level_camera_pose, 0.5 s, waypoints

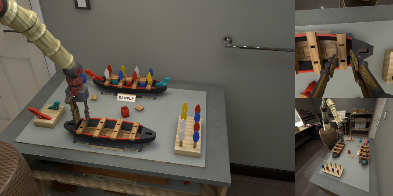R -329 846 990, -1 100 0, -98 -1 20, 38. Base. Camera 966, -1 59 81, 100 1 0
R418712497499600500402499520038 B500500500

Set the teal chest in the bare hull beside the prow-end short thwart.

R400708543500600499409500541038
